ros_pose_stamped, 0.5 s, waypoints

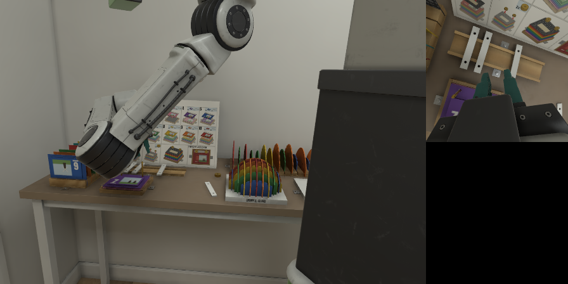R 741 82 80, 42 -29 -86, -11 -96 27, 26. Base. Camera -217 330 372, 84 -49 -25, -49 -87 4
pose: {position: {x: 0.7412, y: 0.0824, z: 0.0804}, orientation: {x: 0.964, y: -0.025, z: 0.222, w: 0.143}}
gripper: {position: 0.0260}
base: {forward: 0.0000, left: 0.0000, turn_left: 0.000}

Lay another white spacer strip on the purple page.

pose: {position: {x: 0.7568, y: 0.0088, z: 0.0429}, orientation: {x: 0.973, y: -0.228, z: 0.036, w: 0.014}}
